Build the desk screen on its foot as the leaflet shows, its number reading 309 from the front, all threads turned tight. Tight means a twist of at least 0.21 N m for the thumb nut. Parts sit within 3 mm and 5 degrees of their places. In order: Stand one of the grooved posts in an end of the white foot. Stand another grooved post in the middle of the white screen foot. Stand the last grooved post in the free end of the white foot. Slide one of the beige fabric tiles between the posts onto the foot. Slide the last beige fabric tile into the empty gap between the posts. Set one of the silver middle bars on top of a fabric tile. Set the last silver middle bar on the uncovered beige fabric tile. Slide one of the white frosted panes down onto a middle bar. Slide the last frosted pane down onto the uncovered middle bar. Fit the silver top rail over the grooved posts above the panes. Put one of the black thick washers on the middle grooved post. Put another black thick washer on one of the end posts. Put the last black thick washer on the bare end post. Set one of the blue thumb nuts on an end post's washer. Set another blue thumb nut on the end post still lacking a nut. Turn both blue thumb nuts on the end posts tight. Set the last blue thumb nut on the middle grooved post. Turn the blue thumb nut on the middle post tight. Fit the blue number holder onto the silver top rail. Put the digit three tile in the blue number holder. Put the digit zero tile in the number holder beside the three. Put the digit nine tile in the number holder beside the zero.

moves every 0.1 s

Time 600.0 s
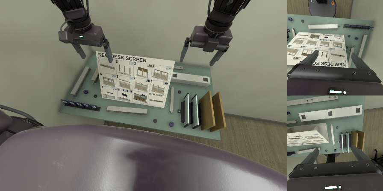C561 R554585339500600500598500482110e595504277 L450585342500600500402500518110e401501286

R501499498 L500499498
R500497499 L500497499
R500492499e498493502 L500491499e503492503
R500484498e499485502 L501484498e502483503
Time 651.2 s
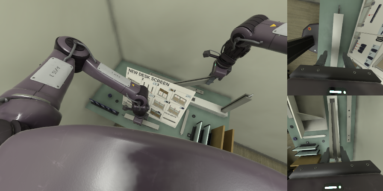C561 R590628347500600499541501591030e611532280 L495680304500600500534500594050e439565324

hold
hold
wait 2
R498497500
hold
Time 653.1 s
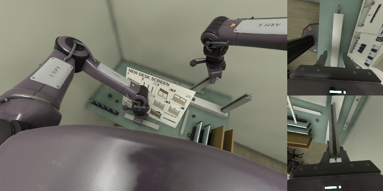C561 R595625346545589497506500600030e593526292 L495679304500600500534500594050e439565324

R503495501501477484500
R503494501502477486500
R503495501503476487500
R502495502503474489500
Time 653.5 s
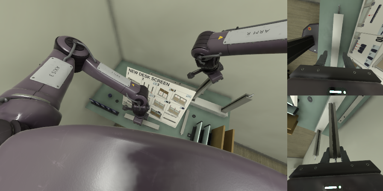C561 R596623348562576520470499596030e590522292 L495679304500600500534500594050e439565324

R500496502503474492500e511496492
R499497502503473495500e528505484
R498499502501472498500e544513473
R498499502500472500500e553519461
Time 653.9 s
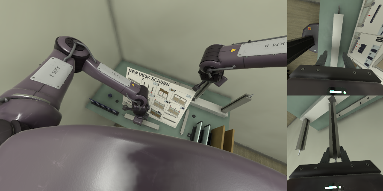C561 R596622349556569545438500579030e602523284 L496680304500600500534500594050e440565324

R497499501500471500500e554523450
R497499501500471500500e547521445
R495498501501471501500e538519443
R493497501501471501500e531525444
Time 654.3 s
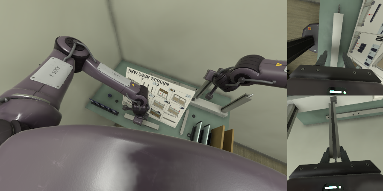C561 R595623350529570566409500541030e622531262 L495679304500600500534500594050e439565324

R492498501501471500500e524532448
R493498502501470500500e516531456
R494498501501470501500e510528464
R494499500501471501500e505520476
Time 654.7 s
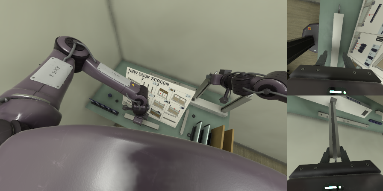C561 R592623351498569572400500498030e630544241 L495679305500600500534500594050e439565325

R494499499501472500500e503513485
R493499498501473500500e501510496
R494500497500474500500e500505503
R495500497500474500500e499500509
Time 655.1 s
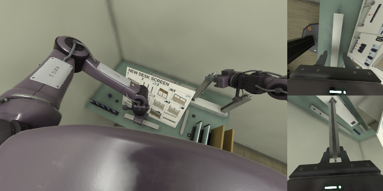C561 R590624351469569566409500458030e631548237 L495679305500600500534500594050e439565325

R495500497501475500500
R495500497501477500500
R495501496500479500500
R496501496500480499500
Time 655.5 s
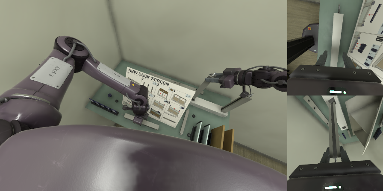C561 R588624350448568551430499429030e630547242 L495679305500600500534500594050e439565324

R496500496500481499500
R497500496500482500500
R497501496500484500500
R498501497501487500500
